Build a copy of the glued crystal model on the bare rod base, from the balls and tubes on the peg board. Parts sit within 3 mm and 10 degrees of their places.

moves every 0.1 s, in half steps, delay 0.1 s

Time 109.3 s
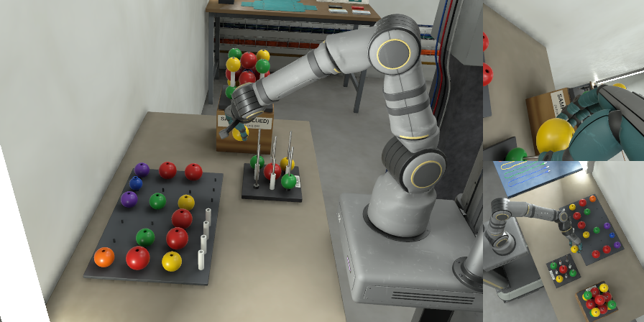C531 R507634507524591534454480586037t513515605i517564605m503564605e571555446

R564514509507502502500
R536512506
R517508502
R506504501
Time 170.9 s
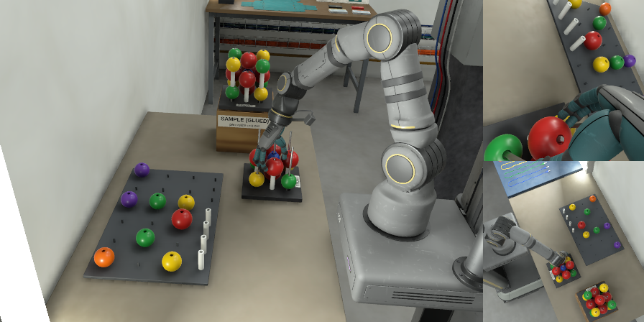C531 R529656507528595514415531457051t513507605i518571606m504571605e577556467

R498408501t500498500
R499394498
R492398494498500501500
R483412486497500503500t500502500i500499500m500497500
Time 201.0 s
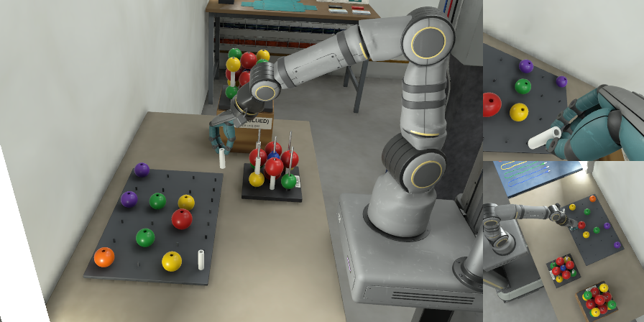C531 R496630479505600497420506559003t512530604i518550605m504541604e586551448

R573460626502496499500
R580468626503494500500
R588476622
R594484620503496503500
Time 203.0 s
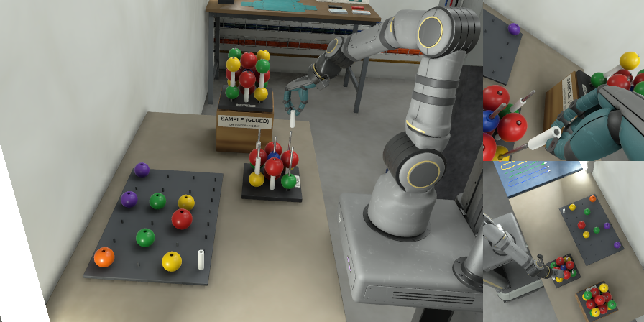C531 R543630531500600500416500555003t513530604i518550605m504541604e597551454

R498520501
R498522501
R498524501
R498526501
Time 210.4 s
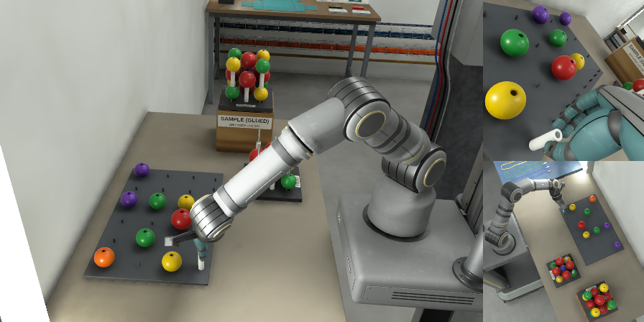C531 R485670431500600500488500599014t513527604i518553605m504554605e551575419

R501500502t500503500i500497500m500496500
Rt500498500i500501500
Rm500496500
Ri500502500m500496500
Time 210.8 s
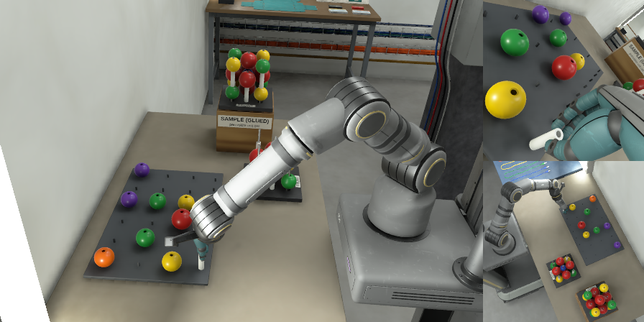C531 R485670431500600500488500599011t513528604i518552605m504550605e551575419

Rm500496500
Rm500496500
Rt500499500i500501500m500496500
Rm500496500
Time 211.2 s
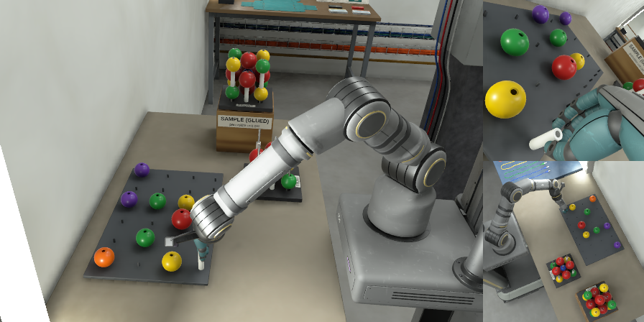C531 R485670431500600500488500599010t513527604i518554605m504546605e551575419

Rt500503500i500498500m500500499
Rt500502500i500499500m500498500
Rt500504500i500496500
Rt500504500i500496500
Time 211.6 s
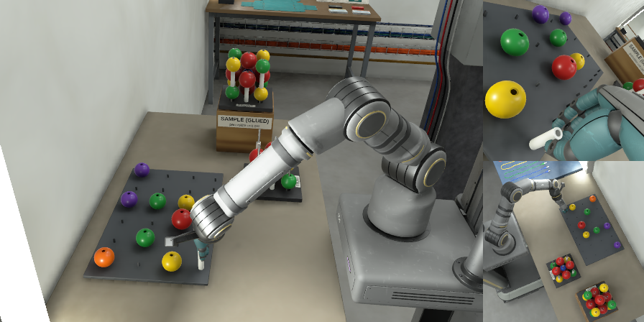C531 R485670431500600500488500599007t513528604i518553605m504543605e551575419

Rt500504500i500496500
Rt500502499i500499499
Rt501506498i499497498m500498499
hold
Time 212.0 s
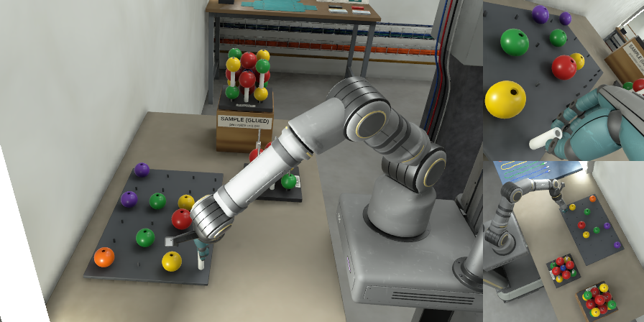C531 R485670431500600500488500599005t513529604i518552605m504542605e551575419

Rt501506498i500495499m500498499
Ri500495499
hold
hold
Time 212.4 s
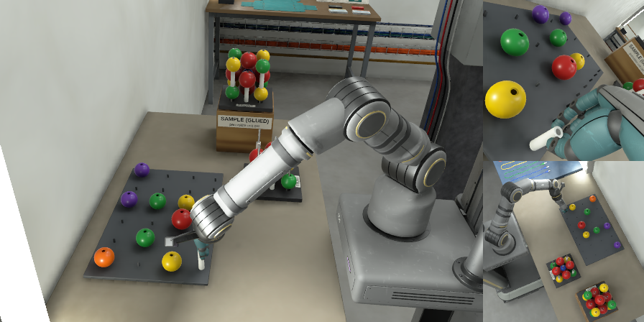C531 R485670431500600500488500599003t513531604i518552605m504540604e551575419

R500490503
R500480503
R500462503
R500448503
R501428502500502500500
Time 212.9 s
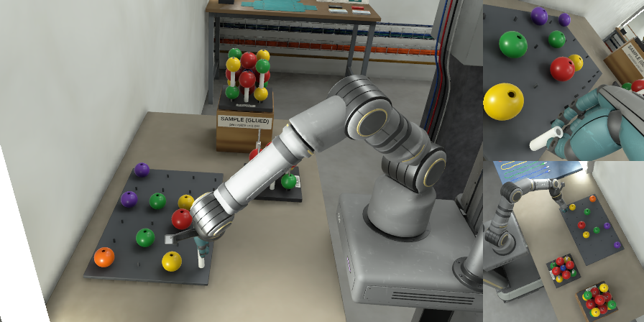C531 R485668431500600500487500599002t513531604i518552605m504540604e552574420

R504414507
R516406523497508500500
R531406547495514497500
R550410573493522495500
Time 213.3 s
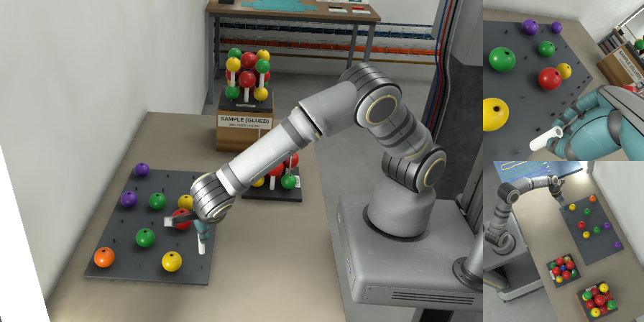C531 R486657431500600500489500599002t513531604i518552605m504540604e556569422

R564412593493530495500
R574416605493534495500
R580422613492538496500
R584430617495540497500
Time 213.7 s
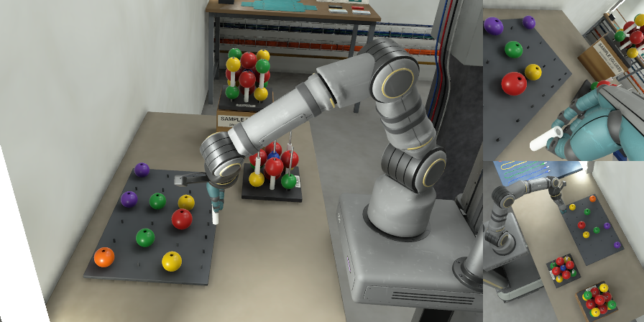C531 R494644443501600496501504600002t513531604i518552605m504540604e565560430

R588438619495542497500
R591446622497544497500
R592452624499544498500
R593458625502544499500
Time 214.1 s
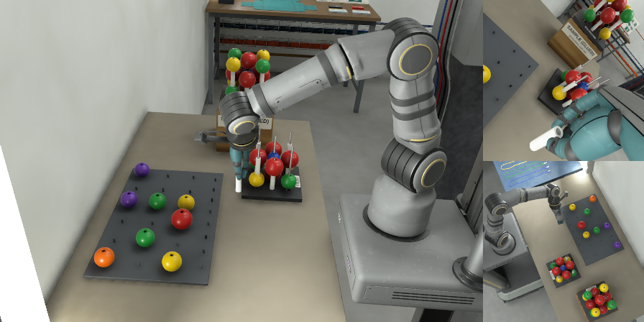C531 R506634460501600493522507597002t513531604i518552605m504540604e575554439

R593464625504542499500
R593472625506542498500
R594480627509540498500
R594490627509538498500
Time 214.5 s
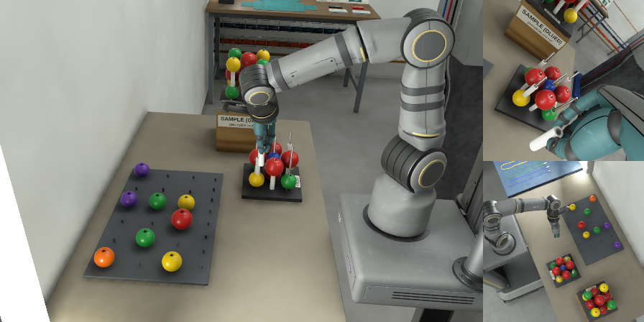C531 R520628478499600494542506590002t513531604i518552605m504540604e584551446

R595498624509534498500
R586506613509526498500
R576512598506518498500
R555516574
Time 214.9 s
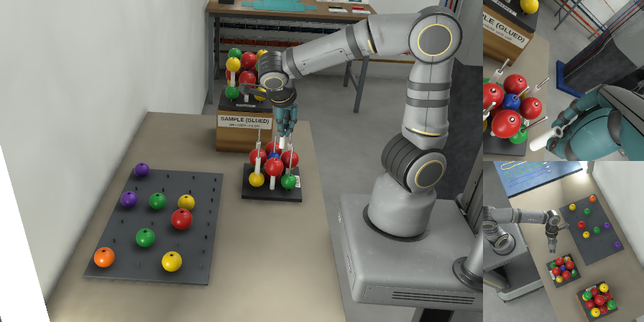C531 R534627497499600498558502581002t513531604i518552605m504540604e590551450

R539518551
hold
R510508515
hold
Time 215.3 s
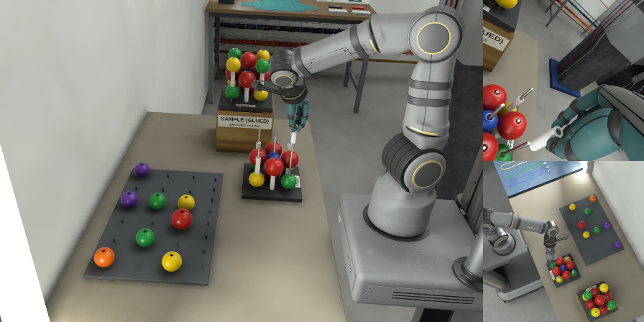C531 R541629506500600499562501579002t513531604i518552605m504540604e591551451

hold
hold
hold
R497502500504500499500
R497506500507500499500
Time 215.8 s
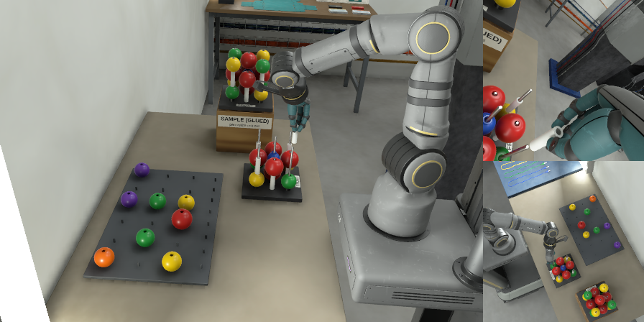C531 R542630507500600499562501579002t513531604i518552605m504540604e591551451

R497512497510500500500t502504499i499494498
R497516497508500501500
R497520497507500502500
R497522500
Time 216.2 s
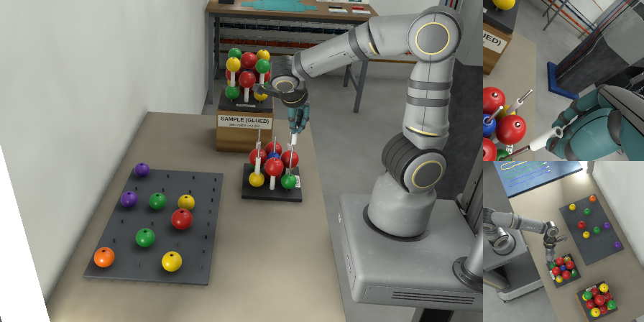C531 R542631507500600503562497579003t513531604i517552605m504540604e590551451

R498524501503500500500
R498526501
R498536501
R500550500
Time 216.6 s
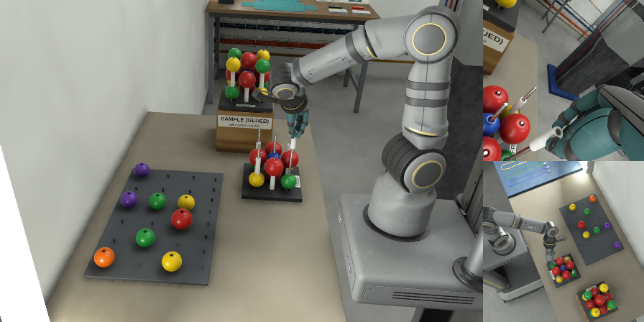C531 R541634507500600505562496579003t513530604i517552605m504540604e588551450

R500568500
R500584500
R501590502
R501586502t500505499e424520483
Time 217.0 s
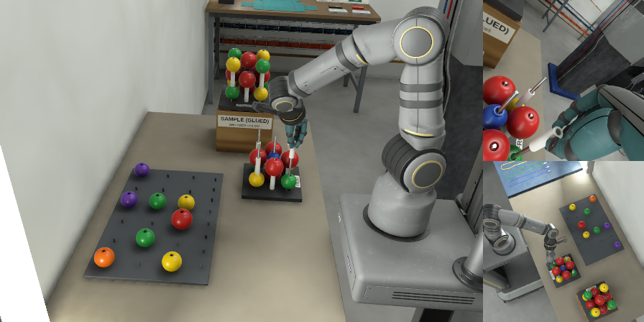C531 R541643507500600505562496579003t513530604i517551605m504540604e582552449

R501568502
R500548503
hold
R498512501
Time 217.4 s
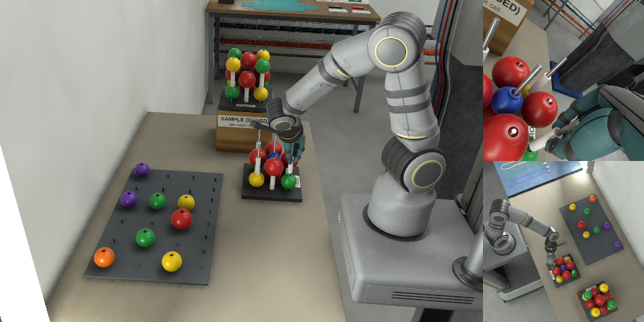C531 R541655507500600505562496579003t513530604i517551605m504540604e572554447

R500504500
hold
hold
hold
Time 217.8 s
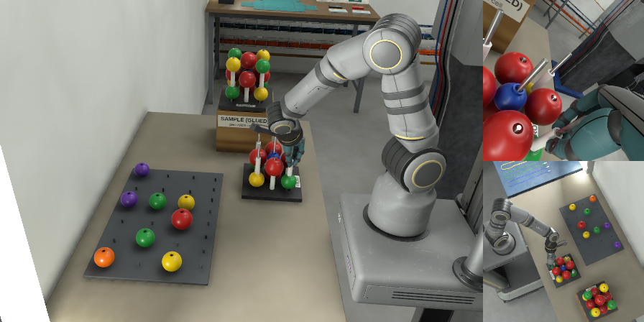C531 R541656507500600505562496579003t512530604i517551605m504540604e570555447

R498498501t501503499i500498499
R498496501t500499500i500499500
R498492501i500501500m500501500
R498490501t500498500i500502500m500502500
R500482500t500498500i500502500m500503500
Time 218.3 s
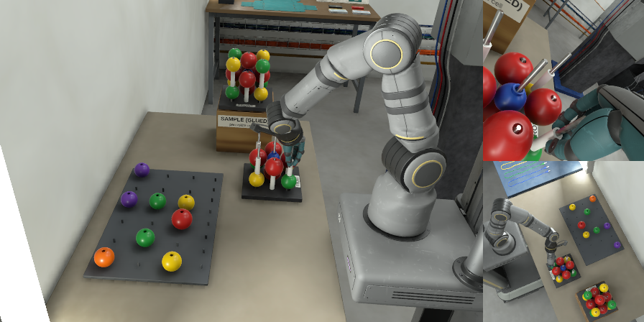C531 R541656507500600505562496579005t512528605i517552605m504540604e570555447

R500472500t500497500i500503500m500504500
R500450500t500497500i500504500m500510501
R498428501i500502500m500511501
R494414499i501500500
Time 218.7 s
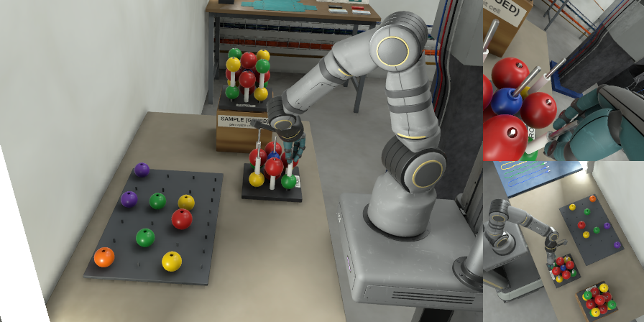C531 R541652507500600505562496579012t512526605i517555605m503545604e574554447

R488410495502500499500t501498500m500506500
R465422482506500498500t501493500i500505500m500509500
R438440466510500497500t500487500i500511500m500513500
R406462448515498496500t500484500i500516500m500516500
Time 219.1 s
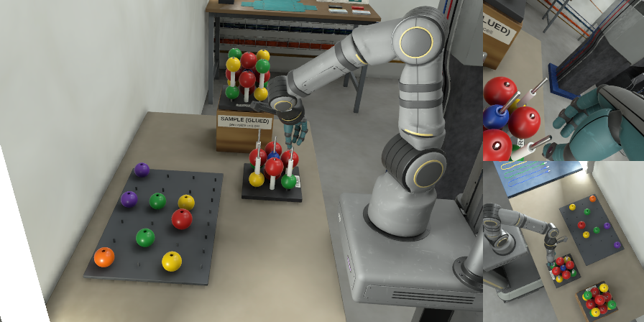C531 R540640506500600506562495579021t513523605i518556605m503556605e583551449

R383482433516498494500t500484500i500516500m500516500
R371502425516496494500
R365518422516496494500
R365530422
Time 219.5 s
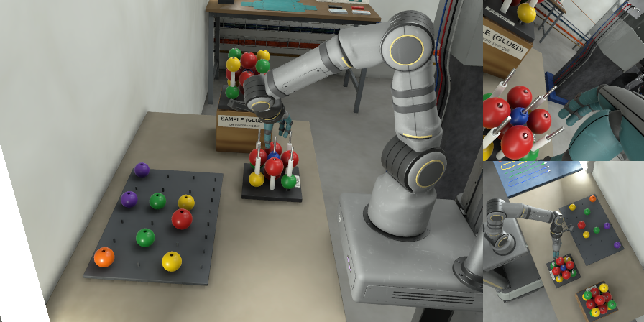C531 R525635498502599514561488578057t513505605i518574605m503575605e574554444

R367540423507496499500
R369548426500494500500
R371554428496494501500
R373560431488494502500
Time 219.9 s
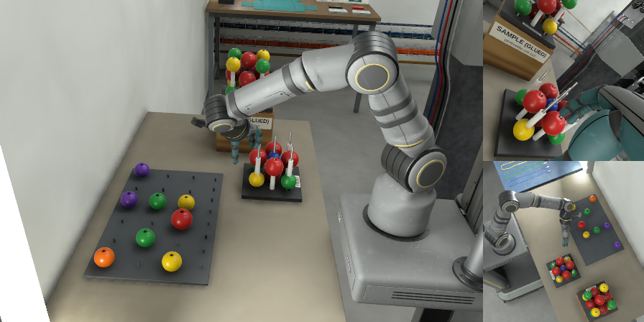C531 R506640487504598519559482579061t513503605i518576605m503576605e558563437

R374564432484494503500
R378570434480494504500
R384572438478494505500
R396572446478494505500
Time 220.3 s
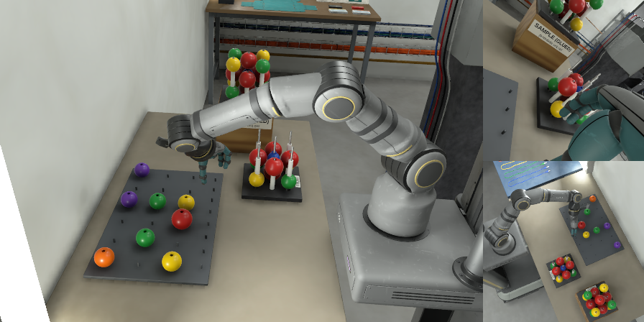C531 R487649476503599513557487581061t513503605i518576605m503576605e544576435

R412568456478494505500
R436558470483496504500
R459544482
R478528492
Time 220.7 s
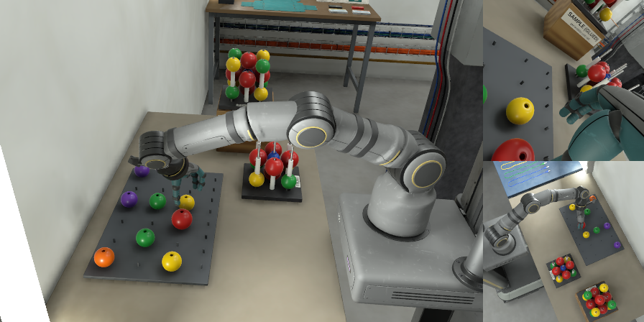C531 R472659468501600503555497584061t513503605i518576605m503576605e535591437

R490514498497500503500
hold
hold
hold
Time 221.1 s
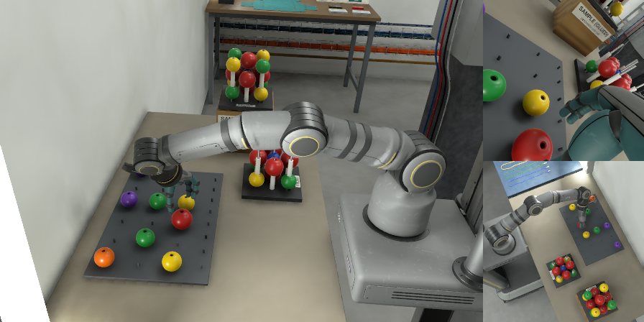C531 R470663467500600500555499584061t513503605i518576605m503576605e533596438

R500506503
R501516502
R500534500
R500550500
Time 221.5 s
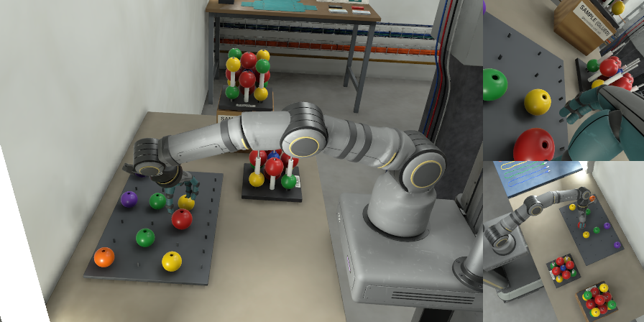C531 R470664467500600500555500584061t513503605i518576605m503576605e533596438

R500556500
R500554500t500503500i500496500m500497500
R501542502t500502500i500498500m500499500
R501530502t500508500i500494500m500497500
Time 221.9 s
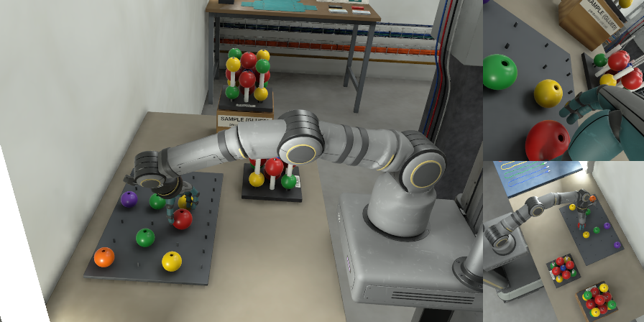C531 R470672467500600500555500584058t513504605i518574605m503575605e532600438

R500518503t500503500i500497500m500496500
Rt500505500i500495500m500497500
Rt500511499i500492500m500495500
Rt500501500i500497500m500498500
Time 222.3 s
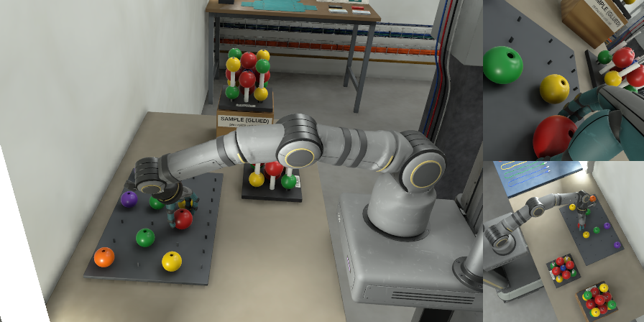C531 R470675467500600500555500584049t513509605i518569605m503572605e531602438

Rt500498500i500501500m500495500
Rt500504500i500497500m500499500
Rt501512499i500493500m500498500
Rt501519498i500489499m500497500
Rm500496500
